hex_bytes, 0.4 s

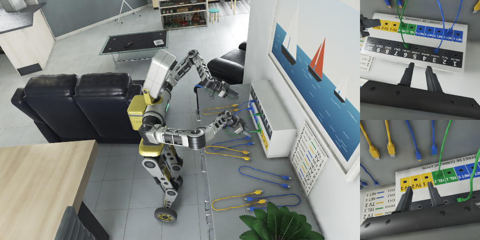R 320 1044 995, 72 69 1, -3 1 100, 38. L 274 912 1199, 85 50 -13, 15 0 99, 30. Base. Camera 2114, -7 67 74, 99 10 0

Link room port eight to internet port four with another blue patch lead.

985878A137D48547DDA82800800800800800800BAD800800800
